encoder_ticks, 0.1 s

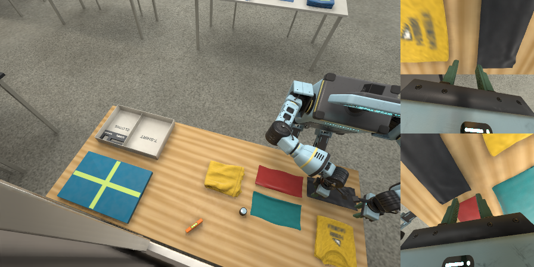R joints 137 21 -99 91 103 -85 -5, 531 -64 88, -1 1 -100, 96 -27 -1, 40. L joints 129 28 -90 87 95 -94 -44, 570 135 84, -1 1 -100, -98 22 1, 40. Torso joints 310. Base. Camera 1008 -519 1136, -51 -19 -84, -32 95 -2
3602,2284,921,3083,3218,1080,1986,40,3514,2365,1026,3033,3126,984,1551,40,310,0,0,2048

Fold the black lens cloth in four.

3609,2279,916,3131,3221,1094,2133,40,3511,2350,1025,3017,3127,990,1454,40,312,0,0,2048
